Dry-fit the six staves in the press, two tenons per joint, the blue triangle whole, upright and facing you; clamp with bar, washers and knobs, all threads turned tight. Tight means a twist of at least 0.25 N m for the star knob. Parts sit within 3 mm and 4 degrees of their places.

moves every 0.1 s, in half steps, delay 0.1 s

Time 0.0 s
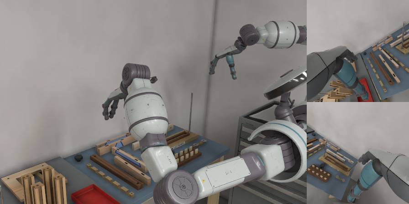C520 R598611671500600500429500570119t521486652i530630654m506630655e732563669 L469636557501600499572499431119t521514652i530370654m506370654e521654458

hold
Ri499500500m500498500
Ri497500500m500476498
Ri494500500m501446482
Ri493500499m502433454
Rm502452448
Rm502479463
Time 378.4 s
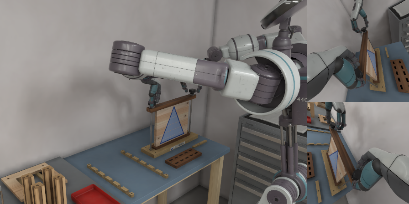C520 R565649717500600500400500509051t521522653i529593654m506593654e700564710 L505651655500600500468500405051t522478653i530406654m506406655e478564525

L504500501t500499500
Lt502499500
hold
Lt501500500
R500500500500498500500 L499500502500496500500
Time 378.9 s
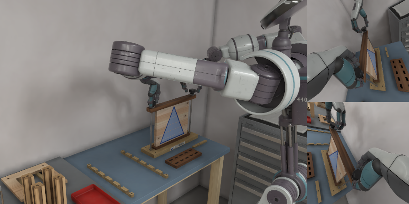C520 R565650717500600500400500509051t521522653i529593654m506593654e700565710 L505651655501600500468500405051t521478653i530406654m506406655e478564524

R500500500500480500500e503522502 L499500502500480500500
R503500500500458500500e501546506 L502498501500462500500
R504500501500448500500e495558506 L504498501500452500500e504474498
R504500501500442500500e487558508 L506500502500446500500e498512493
R502500501500436500500 L502502501500440500500
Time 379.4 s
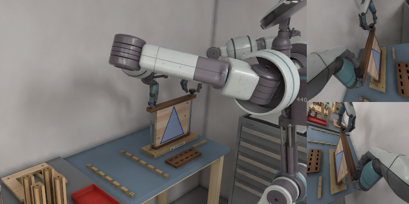C520 R565649717500600500401500484051t521522653i529593654m506593654e700572711 L505651655501600500491500400051t521478653i530406654m506406655e479558525

R497500500500432500500 L497500500500436500500
R497500500500426500500 L496500502502430501500
R502502501500418500500 L499502502502422501500
R503502502500410500500e412510514 L500500503500416500500e504506561
R500500503500406497500 L500498503500412500500
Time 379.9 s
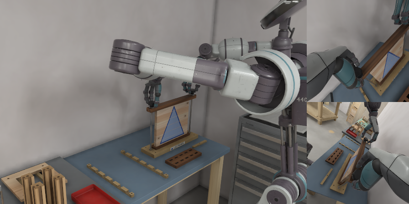C520 R565650717499600501431500428051t521522653i529593654m506593654e689581713 L504651656501600501549500413051t521478653i530406654m506406655e478563528

R499500504500404497500 L499500502499410502500e514496591
R499502502502404497500e395500504 L500504500497410500500
R499500502502410497500e404482498 L499502502497416500500
R499496502502420497500 L500500500497424500500
R502500501502438497500e438486496 L502502497497442500500
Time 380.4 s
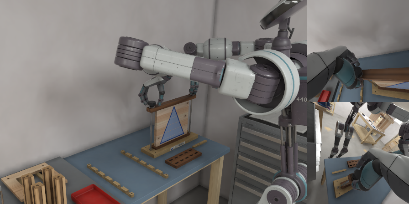C520 R566649717498600499508499400051t521522653i529593654m506593654e665581715 L504651656501600502597500474051t521478653i530406654m506406655e481563549

R500502500502460497500 L502502497497462500500
R499498502502478497500 L501498498497478500500
hold
hold
L500502500
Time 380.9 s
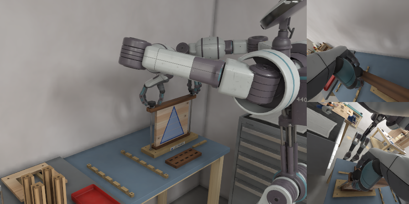C520 R566649718500600499541499409051t521522653i529593654m506593654e656580714 L504650656500600501600500506051t521478653i530406654m506406655e484565558

Lt500499500
Rt500504500i500497500m500497500 Lt500496500i500503500m500504500
Rt500508500i500494500m500493500 Lt500492500i500507500m500507500
Rt500510500i500491500m500490500 Lt500490500i500510500m500510500
Rt500503499i500499500m500499500 Lt500495500i500499500m500499500
Rt501512497i500494499m500499499 Lt500496500
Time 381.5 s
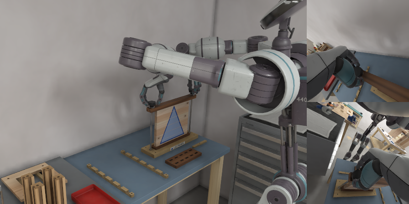C520 R566649718500600500541500409039t521528654i529587654m506587654e656580714 L503651656500600501600500506040t521471654i530411655m506411655e484565558

Rt502523494i500488497m500496498 Lt500495499i500506499m500504499
Rt503531491i500482495m500492497 Lt501483495i500516497m500510497
Ri500484495 Lt503473491i500523495m500514497
Rt503531491i500481495m501491498 Lt503471490i499523494m500514496
Lt503470490i499522494
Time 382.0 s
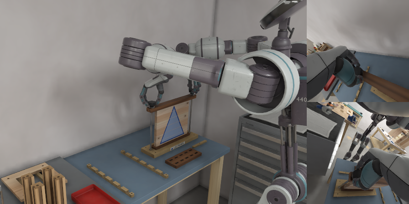C520 R565650718500600500541500409034t522531653i530585654m505585653e655580714 L503651656500600500600500506034t522466653i530412655m506412654e484565558

R502498497500526500500t503531490 L501498498500518500500e497490488
R502498497500566500500e556502505 L498496499500544500500
R502498497500594500500 L498494499500562500500
R501496498500604500500e602500501 L498494499502566501500
R500498497499604502500 L498496499502568501500
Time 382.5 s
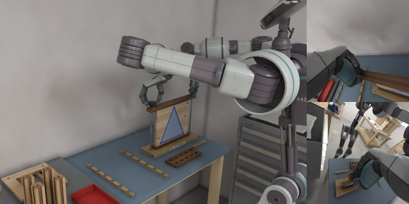C520 R565650718501600501502501400033t521531653i530584654m506585654e665580715 L503651656500600500598500480033t522467653i529413654m505413655e482563551

R500496497500604503500e612490491 L500496500502568501500e486496429
R500496497500602503500 L500494500502566501500
R498496499499596502500e594482485 L498494499503562500500
R498496499498588503500 L497494500503558500500
R498496499500578503500 L499494502503550500500e495498456
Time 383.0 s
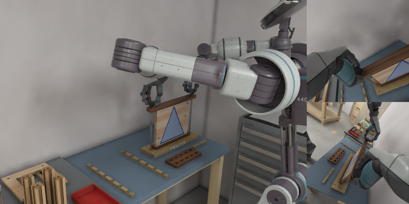C520 R565650717502600500422501437033t521531653i530584654m506586654e690578713 L504651656500600499570500429033t522467653i529413654m505413655e479563534

R498496499500572503500t505531490e547474488 L499494502503546500500
R497496500500568503500 L499494502503544500500
R497496500500562503500 L499494502502542501500
R497496500500560500500 L499494502500540500500
R498498499500560500500 L500494503501538498500e501490486
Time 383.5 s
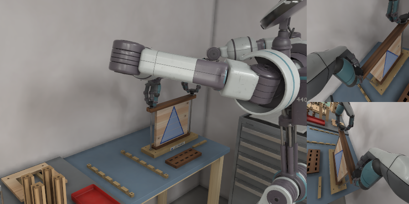C520 R565650717500600500400500496033t521531653i530585654m506585654e702572710 L504651655500600500535500406033t522467653i529413654m505413655e478563526

R498498499500560500500 L500494503503540500500
R497498500500562500500 L500494503502542501500t501470490m501510497e504478498
R497498500501564498500 L500494503500542500500
R497498500501568498500 L500494503501544498500
R499498502501576498500 L500494503503548500500t501471490i500519495m501510496e493540492
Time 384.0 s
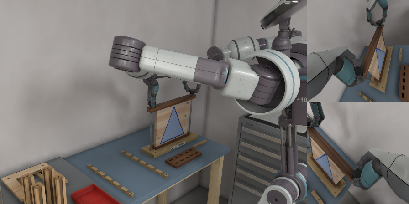C520 R565650717500600499413501550033t521531653i530584654m506585654e701571710 L504651655500600499499499400033t522467653i529414654m505413655e478559524

R499498502501582498500 L500494503503554500500e489574492
R498500503501592498500 L499494502501560498500e488598499
R498500503500600497500 L500496500501564498500
R499500504500604497500e386492512 L502496501500566500500
R499500504501602496500 L500496503500568500500t502470490
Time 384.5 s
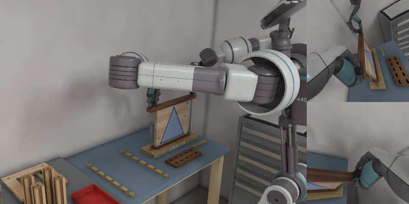C520 R564650718499600499473500596033t521531653i530584654m506585654e684570714 L504651655500600500451500413033t521467653i530414655m506413655e476577524

R502500504501594496500 L502496501498562499500
R502500504498580496500t506532490m500491497e416506499 L503496502498554499500
R502500504498558496500 L503496502500538500500
R500500503500536497500 L503496502500524500500
R502498501500518497500
